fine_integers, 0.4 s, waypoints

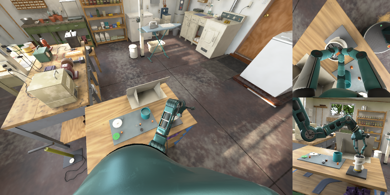R 413 -361 1033, 3 -20 -98, -44 87 -20, 8, tips 0 -18 153, 9 5 152, -8 4 152. Base. Camera 103 -20 1713, 60 -16 -78, -26 -97 0
41321,-36066,103251,7139,-30276,3251,829,0,-1816,15312,901,520,15247,-760,439,15241,0,0,0

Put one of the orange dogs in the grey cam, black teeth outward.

41550,-36274,102255,7664,-30058,3303,0,0,-967,14933,547,347,15082,-60,39,14842,-3,0,0
